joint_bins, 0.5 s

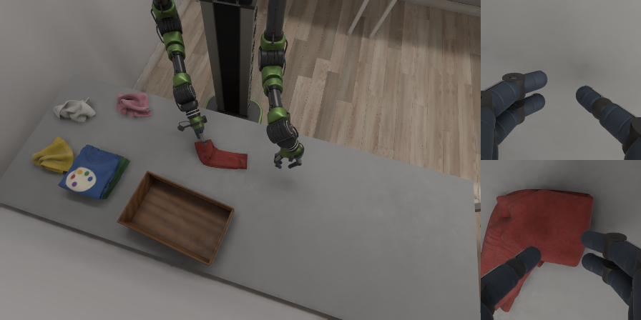R joints -27 -10 97 16 -33 158, 458 -4 848, 22 14 -97, -74 -62 -26, 36, tips 0 -27 145, 12 26 147, -12 26 146. L joints 15 5 94 -36 -81 -100, 519 400 906, 18 -1 -98, -3 100 -1, 26, tips 0 22 146, 12 -21 147, -12 -21 147. Torso joints 738. Base. Camera 870 273 1835, -33 -7 -94, -23 97 1

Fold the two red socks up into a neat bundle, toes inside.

128 128 117 130 139 125 50 128 133 127 128 124 127 128 125 127 128 128 128 128 128 128 53 128 128 128 128 128 128 128 128 128 128 128 128 128
